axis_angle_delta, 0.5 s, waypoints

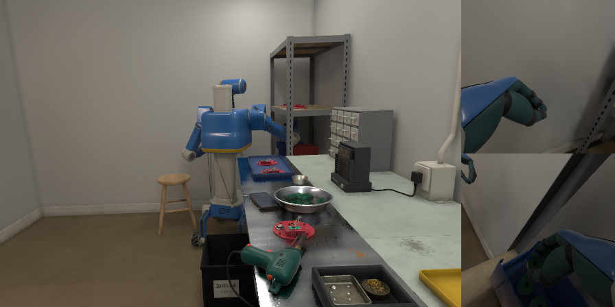R 568 -319 160, -5 9 -99, 72 69 2, 22, tips 16 29 124, 25 65 125, 6 66 125. L 422 111 76, 36 -68 -64, -92 -39 -11, 0, tips 15 -41 124, 21 -51 125, 4 -49 125. Base. Camera -2115 -797 582, 92 34 -20, 34 -94 -4

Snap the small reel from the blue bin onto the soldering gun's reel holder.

right position: -2.8 2.3 0.4; rotation: -0.04 -0.21 -0.98 34.9; gripper: 0.7; thumb: 0.6 4.1 -2.1; index: -0.5 -2.4 -1.0; middle: -0.1 -2.2 -1.0
left position: 0.0 0.0 0.0; thumb: 0.1 -0.3 -0.1; index: 0.0 0.3 -0.1; middle: 0.0 0.0 -0.1
base: 0.0 0.0 0.0
